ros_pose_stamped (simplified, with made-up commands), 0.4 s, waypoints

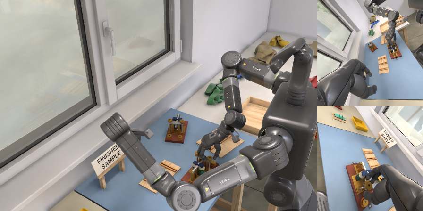R 300 14 98, 0 0 -100, 84 53 0, 30, tips 15 24 124, 25 72 126, 6 67 124, -10 40 66, -22 39 59. L 449 379 344, 0 -1 -100, -26 97 -1, 17, tips 15 -24 124, 15 -69 126, 7 -43 74, -10 -40 66, -21 -40 59. Base. Camera -118 1156 1167, 43 -72 -54, -87 -49 -4
right_pose: {position: {x: 0.3001, y: 0.0138, z: 0.0976}, orientation: {x: 0.482, y: 0.876, z: -0.001, w: 0.001}}
right_gripper: {position: 0.0304}
right_thumb: {thumb_x: 0.0145, thumb_y: 0.0238, thumb_z: 0.1244}
right_index: {index_x: 0.0248, index_y: 0.0717, index_z: 0.1258}
right_middle: {middle_x: 0.0057, middle_y: 0.0668, middle_z: 0.1237}
right_ring: {ring_x: -0.0099, ring_y: 0.0403, ring_z: 0.0662}
right_little: {little_x: -0.0215, little_y: 0.0392, little_z: 0.0595}
left_pose: {position: {x: 0.4495, y: 0.3785, z: 0.3437}, orientation: {x: -0.129, y: 0.992, z: -0.003, w: 0.001}}
left_gripper: {position: 0.0166}
left_thumb: {thumb_x: 0.0153, thumb_y: -0.0243, thumb_z: 0.1244}
left_index: {index_x: 0.0152, index_y: -0.0687, index_z: 0.1257}
left_middle: {middle_x: 0.0065, middle_y: -0.0431, middle_z: 0.0741}
left_ring: {ring_x: -0.0097, ring_y: -0.0401, ring_z: 0.0658}
left_little: {little_x: -0.0210, little_y: -0.0395, little_z: 0.0590}
base: {forward: 0.0000, left: 0.0000, turn_left: 0.000}

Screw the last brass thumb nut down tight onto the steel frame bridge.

right_pose: {position: {x: 0.2977, y: 0.0123, z: 0.0962}, orientation: {x: 0.082, y: 0.997, z: -0.003, w: -0.001}}
right_gripper: {position: 0.0321}
right_thumb: {thumb_x: 0.0145, thumb_y: 0.0235, thumb_z: 0.1243}
right_index: {index_x: 0.0239, index_y: 0.0699, index_z: 0.1253}
right_middle: {middle_x: 0.0068, middle_y: 0.0722, middle_z: 0.1264}
right_ring: {ring_x: -0.0099, ring_y: 0.0404, ring_z: 0.0656}
right_little: {little_x: -0.0213, little_y: 0.0392, little_z: 0.0595}
left_pose: {position: {x: 0.4490, y: 0.3791, z: 0.3438}, orientation: {x: -0.130, y: 0.992, z: -0.003, w: 0.001}}
left_gripper: {position: 0.0169}
left_thumb: {thumb_x: 0.0154, thumb_y: -0.0241, thumb_z: 0.1244}
left_index: {index_x: 0.0152, index_y: -0.0684, index_z: 0.1256}
left_middle: {middle_x: 0.0065, middle_y: -0.0433, middle_z: 0.0735}
left_ring: {ring_x: -0.0098, ring_y: -0.0403, ring_z: 0.0654}
left_little: {little_x: -0.0207, little_y: -0.0395, little_z: 0.0591}
base: {forward: -0.0002, left: -0.0001, turn_left: 0.000}
